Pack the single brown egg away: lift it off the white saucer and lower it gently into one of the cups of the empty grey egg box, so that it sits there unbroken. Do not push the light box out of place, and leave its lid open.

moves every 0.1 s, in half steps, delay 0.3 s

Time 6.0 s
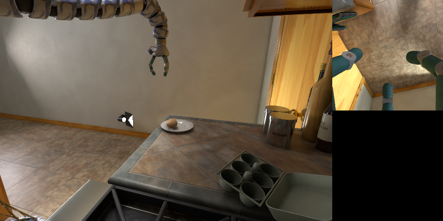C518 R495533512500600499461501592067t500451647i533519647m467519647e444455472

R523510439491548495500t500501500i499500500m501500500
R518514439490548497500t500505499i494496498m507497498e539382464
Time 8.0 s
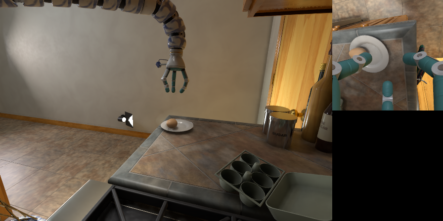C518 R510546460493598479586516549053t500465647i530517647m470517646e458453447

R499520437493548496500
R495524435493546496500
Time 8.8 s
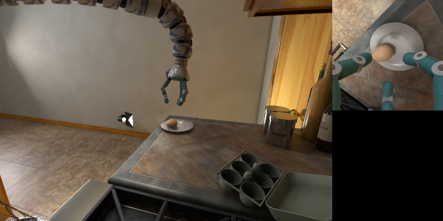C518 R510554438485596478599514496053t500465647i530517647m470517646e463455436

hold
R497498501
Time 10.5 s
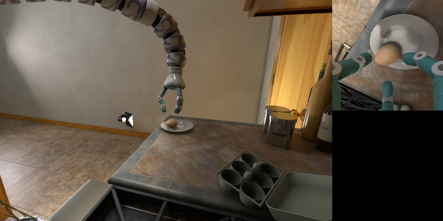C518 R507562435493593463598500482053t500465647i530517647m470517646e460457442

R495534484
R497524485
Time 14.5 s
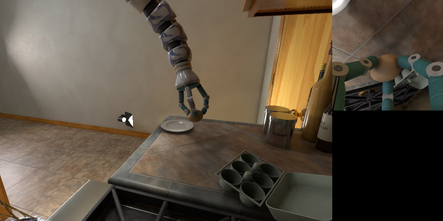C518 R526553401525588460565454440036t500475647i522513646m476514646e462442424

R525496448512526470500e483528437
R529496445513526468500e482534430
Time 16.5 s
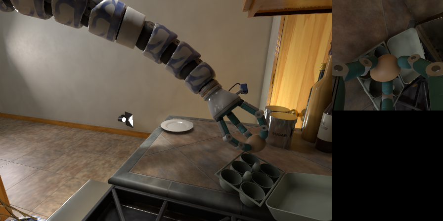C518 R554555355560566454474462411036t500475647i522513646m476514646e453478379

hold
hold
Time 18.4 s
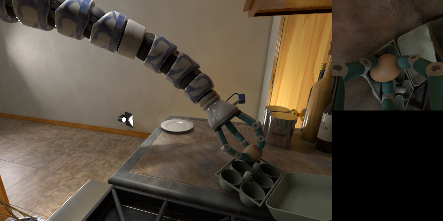C518 R554563356560567455475462411036t500475646i522513646m476514646e453485380

R494506506
R495502504
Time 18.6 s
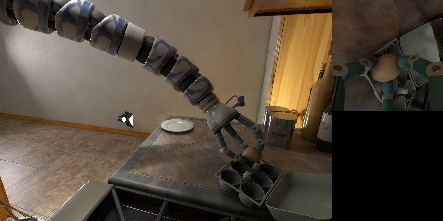C518 R554565356559567455475462411036t500475646i522513646m476514646e452487380

hold
hold
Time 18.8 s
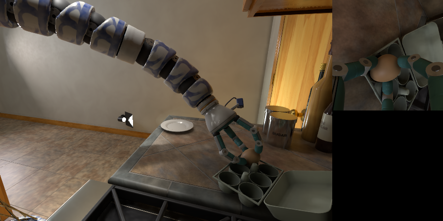C518 R553567356559567455475462411036t500475646i522513646m476514646e452488381

Rt499511496i491494497m514491494
hold
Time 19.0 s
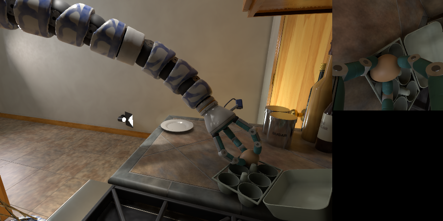C518 R553567357559567455475462411036t500475646i522513646m476514646e452489381

Rt499508497i493496498m511493496
Rt500503499i497499499m503497499
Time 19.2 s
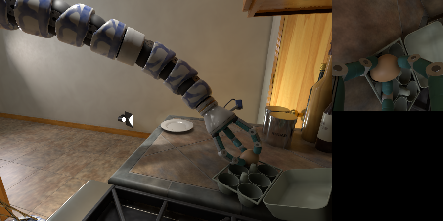C518 R553567357559567455475462411036t500475646i522513646m476514646e452489381

Rt500499500i500501499m499500500
R496494500t500497500i502502500m497501500
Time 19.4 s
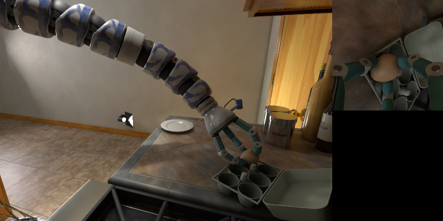C518 R553567357559567455475462411036t500475646i522512646m476514646e452489381

R495492502t500495500i504502500m496502500
R491486504t500492500i506503500m494503500
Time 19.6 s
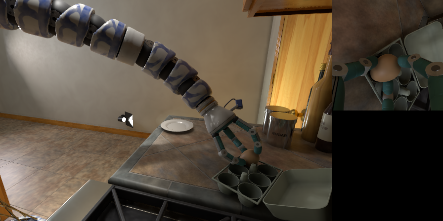C518 R553567357559567455475462411037t500475646i523513646m476515646e452489381

R489478507m497502500
R485466510
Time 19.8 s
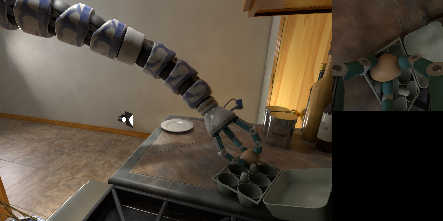C518 R553567357559567455475462411040t500473646i523514646m474515646e452489381

R479454516t500499500
R475438516
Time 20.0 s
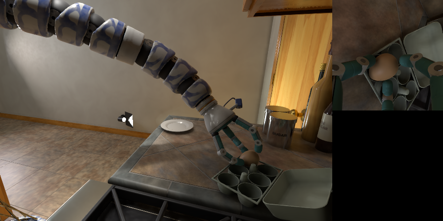C518 R553566357560567455475462411046t500470646i526515646m472517646e451488381

R472426521
R472414521e480422503
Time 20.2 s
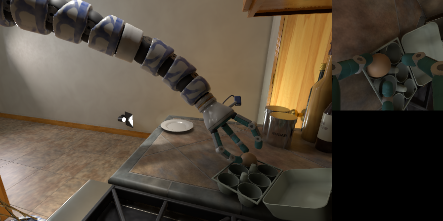C518 R552564358560566455475462411052t500466646i529516646m470518646e451486381

R474414522e481420505
R478432518e492422514
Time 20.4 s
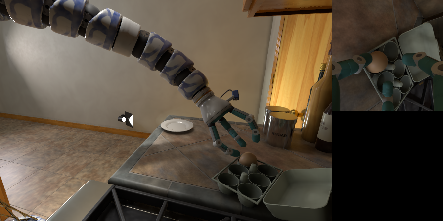C518 R550560359560566455475462411052t500465646i529517646m470518646e449482380

R484452512e504430521
R487470507e511440525
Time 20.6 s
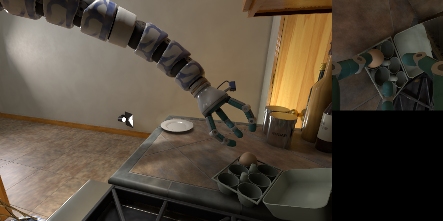C518 R548553361560566455475462411052t500466646i529517646m470518646e446476380

R493470505e514440528
R494476503e511456522
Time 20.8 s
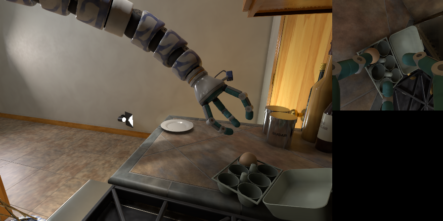C518 R546546363560566455475462411052t500466646i529517646m470518646e445469381

hold
hold
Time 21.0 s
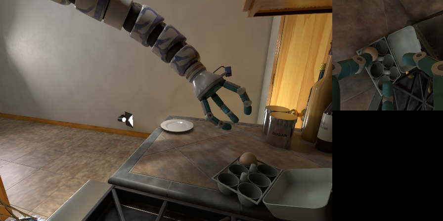C518 R545544363560566455475462411052t500466646i529517646m470518646e445463384

hold
hold
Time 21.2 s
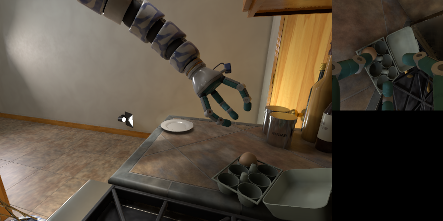C518 R544542363560566455475462411052t500466646i529517646m470518646e446458386

hold
hold
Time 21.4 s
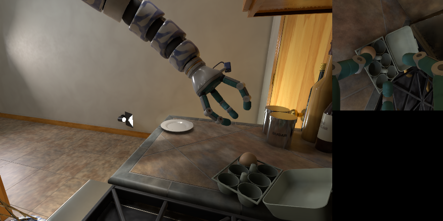C518 R544541363560566455475462411052t500466646i529517646m470518646e446457386

hold
R496498502
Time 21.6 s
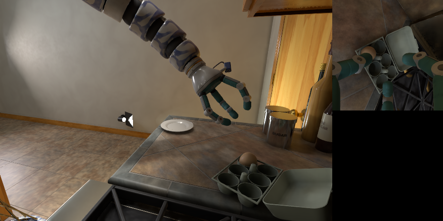C518 R544541363559567455475462411052t500466646i529517646m470518646e446457386

hold
hold
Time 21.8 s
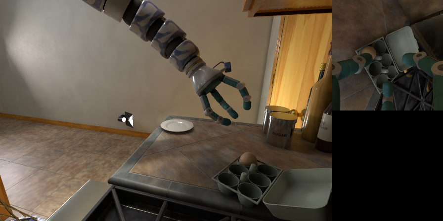C518 R544541363559567455475462411052t500466646i529517646m470518646e447457386

hold
hold
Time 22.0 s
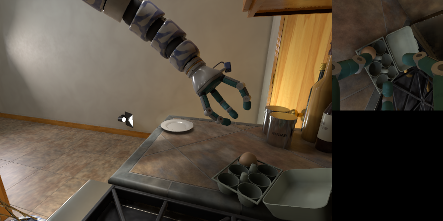C518 R544541363559567455475462411052t500466646i529517646m470518646e446457387

hold
hold
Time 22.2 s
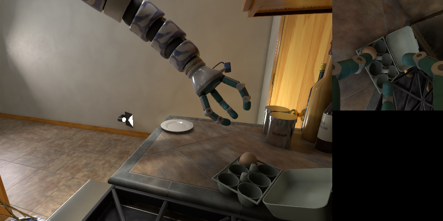C518 R544541364559567455475462411052t500466646i529517646m470518646e446457387

done
